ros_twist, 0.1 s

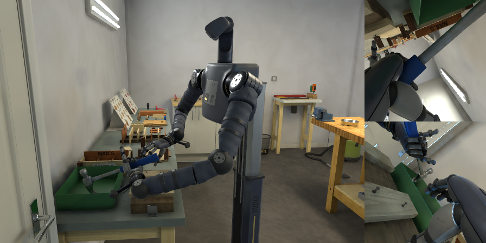R 402 -98 61, 60 13 -79, 64 52 57, 88, tips 15 -5 125, 20 99 126, 4 98 125, -12 99 121, -27 98 106. L 551 53 168, 20 -66 73, 20 75 63, 72, tips 15 12 123, 15 -105 124, 6 -44 74, -10 -38 70, -21 -34 65. Base. Camera 680 1194 568, -32 -92 -22, -94 33 0

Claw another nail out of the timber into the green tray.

right_twist: {linear: {x: 0.000, y: 0.000, z: 0.000}, angular: {x: 0.00, y: 0.00, z: 0.00}}
right_gripper: {position: 0.088}
right_thumb: {thumb_x: 0.000, thumb_y: 0.000, thumb_z: 0.000}
right_index: {index_x: 0.000, index_y: 0.000, index_z: 0.000}
right_middle: {middle_x: 0.000, middle_y: 0.000, middle_z: 0.000}
right_ring: {ring_x: 0.000, ring_y: 0.000, ring_z: 0.000}
right_little: {little_x: 0.000, little_y: 0.000, little_z: 0.000}
left_twist: {linear: {x: 0.068, y: -0.022, z: 0.135}, angular: {x: 0.08, y: 0.33, z: -0.03}}
left_gripper: {position: 0.073}
left_thumb: {thumb_x: 0.000, thumb_y: 0.000, thumb_z: 0.000}
left_index: {index_x: 0.000, index_y: 0.000, index_z: 0.000}
left_middle: {middle_x: 0.000, middle_y: 0.000, middle_z: 0.000}
left_ring: {ring_x: 0.000, ring_y: 0.000, ring_z: 0.000}
left_little: {little_x: 0.000, little_y: 0.000, little_z: 0.000}
cmd_vel: {linear: {x: 0.000, y: 0.000}, angular: {z: 0.00}}
